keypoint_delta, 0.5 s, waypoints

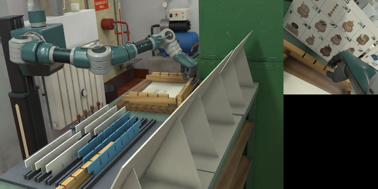R 184 464 1438, -1 100 0, 92 1 -39, 9, tips 14 35 124, 23 58 126, 5 59 125, -10 43 56, -22 42 51. Base. Camera 551, -2 34 94, 100 7 0

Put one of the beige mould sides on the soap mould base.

R491508504513500497496499504t503526489i497485494m500487494r500500500l500500500 B500500500
